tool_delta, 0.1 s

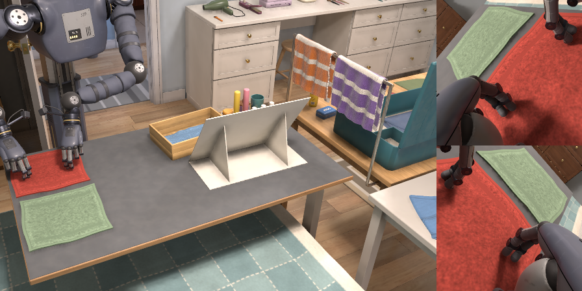R -675 986 1356, 0 100 0, 69 0 -72, 44, tips 15 17 124, 24 77 125, 7 76 125, -10 40 66, -21 39 60. L -521 986 1431, 0 100 0, -14 0 99, 44, tips 14 -17 125, 23 -76 126, 6 -76 125, -10 -40 66, -21 -39 59. Base. Camera 1004, 2 53 85, 100 -3 0

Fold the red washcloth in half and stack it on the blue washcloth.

R500500502500500500500t500500500i500500500m500499500r500500500l500500500 L499500503500500500499t500500500i500500500m500500500r500500500l500499500 B500500500
